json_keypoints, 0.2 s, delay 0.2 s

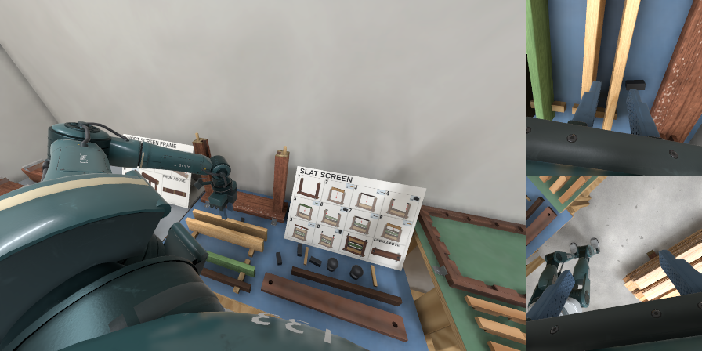R 349 -443 545, 0 0 -100, 0 -100 0, 110. L 335 458 124, -1 0 -100, 93 36 -1, 34. Base. Head 42 38. Camera 94 58 648, 59 53 -61, 67 -75 0
{"right": {"points": [348.8, -443.3, 664.6, 348.8, -378.2, 544.6, 348.8, -508.2, 544.5]}, "left": {"points": [335.5, 458.2, 243.6, 360.3, 467.5, 123.4, 309.4, 448.1, 123.8]}, "base": [0.0, 0.0, 0.000], "head": [0.728, 0.660]}

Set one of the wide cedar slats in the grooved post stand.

{"right": {"points": [348.7, -443.4, 664.5, 348.7, -378.4, 544.5, 348.7, -508.4, 544.5]}, "left": {"points": [335.2, 465.2, 229.7, 359.7, 476.0, 109.6, 309.8, 454.2, 109.7]}, "base": [-0.1, 0.1, 0.000], "head": [0.726, 0.660]}
